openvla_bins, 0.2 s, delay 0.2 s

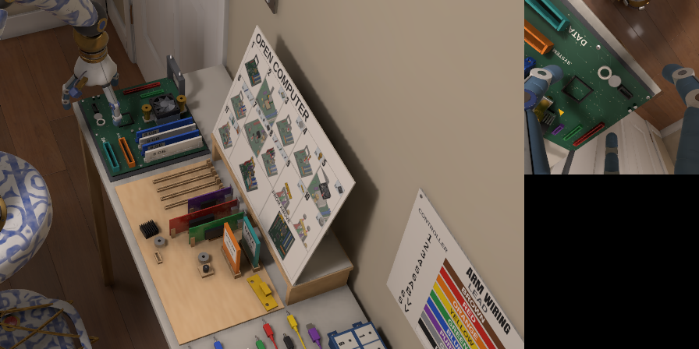R -370 -166 1954, -6 62 78, -63 -63 45, 126, tips 0 -69 147, 63 36 147, -62 36 147. Base. Camera 1516, 6 -62 -78

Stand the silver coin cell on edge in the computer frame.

129 129 129 128 126 125 181 128 132 128 124 126 128 132 126 128 128 128 128
